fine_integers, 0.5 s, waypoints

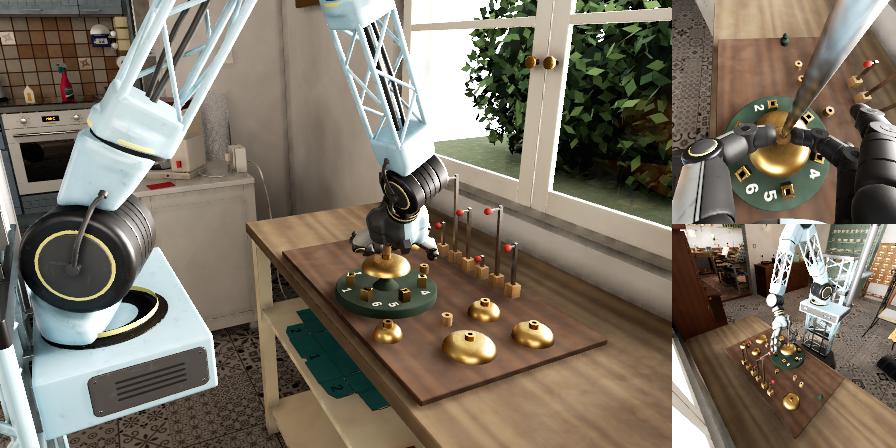R 610 131 116, 26 66 -71, 95 -30 7, 12, tips 0 -20 157, 30 95 176, 0 15 159, -30 94 176. Base. Camera 41 -703 529, 45 83 -33, 88 -48 -2
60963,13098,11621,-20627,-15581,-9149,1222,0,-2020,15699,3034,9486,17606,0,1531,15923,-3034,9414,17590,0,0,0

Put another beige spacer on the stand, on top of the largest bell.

60950,13139,11371,-20654,-15578,-9152,0,0,-972,15107,3034,9450,17622,0,-373,14884,-3034,9422,17582,-6,0,-1
